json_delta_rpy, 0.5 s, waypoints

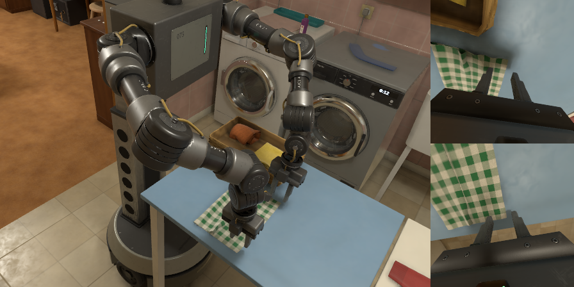R 541 -284 49, 1 9 -100, 100 -7 1, 40. L 557 -51 50, -1 -17 -99, 100 -8 0, 40. Base. Camera 769 -894 903, -39 68 -62, 83 55 9

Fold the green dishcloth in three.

{"right": {"position": {"x": -3.3, "y": -2.3, "z": -38.1}, "rotation": {"roll": 0.0, "pitch": 0.0, "yaw": -3.0}}, "left": {"position": {"x": -1.5, "y": -1.0, "z": -37.6}, "rotation": {"roll": 0.0, "pitch": 0.0, "yaw": 1.2}}}
